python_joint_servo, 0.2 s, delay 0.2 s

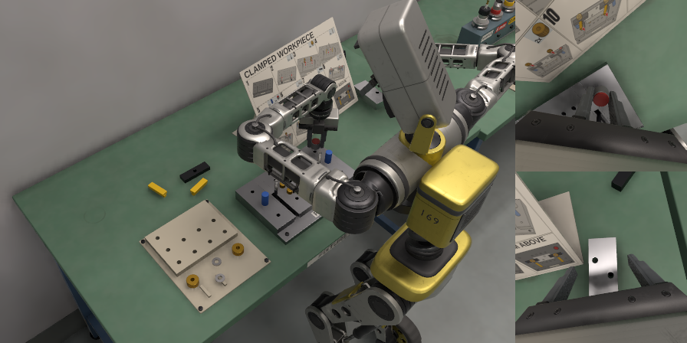R joints 103 91 -116 114 -111 52 31, 433 -428 55, 50 -1 -87, -2 -100 0, 93. L joints 89 4 -93 92 89 -88 39, 376 -63 72, 0 0 -100, -76 -65 0, 27. Torso joints 409. Base. Camera -303 875 1185, 48 -48 -74, -71 -71 1
right.servo_j([1.802, 1.594, -2.027, 1.992, -1.934, 0.902, 0.546])
right.gripper.move(0.093)
left.servo_j([1.546, 0.073, -1.615, 1.614, 1.546, -1.527, 0.677])
left.gripper.move(0.027)
torso.move(0.409)
base.move(0.000, 0.000, 0.000)

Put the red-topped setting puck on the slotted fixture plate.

left.servo_j([1.531, 0.075, -1.627, 1.616, 1.531, -1.515, 0.678])
left.gripper.move(0.000)
